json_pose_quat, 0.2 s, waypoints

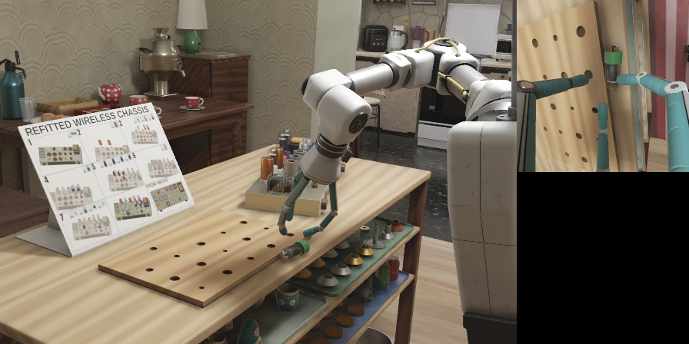R 478 -196 79, 39 -11 -91, -70 62 -37, 46, tips 0 -30 200, 26 15 199, -25 15 199. Base. Camera -106 875 548, 51 -81 -28, -84 -54 3
{"arm": {"position": [0.478, -0.196, 0.079], "rotation": [0.159, -0.417, 0.884, -0.135], "gripper": 0.046, "thumb": [0.000, -0.030, 0.200], "index": [0.026, 0.015, 0.199], "middle": [-0.025, 0.015, 0.199]}, "base": [0.000, 0.000, 0.000]}

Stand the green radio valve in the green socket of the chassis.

{"arm": {"position": [0.476, -0.187, 0.062], "rotation": [0.160, -0.423, 0.882, -0.135], "index": [0.026, 0.014, 0.199], "middle": [-0.025, 0.014, 0.199]}}
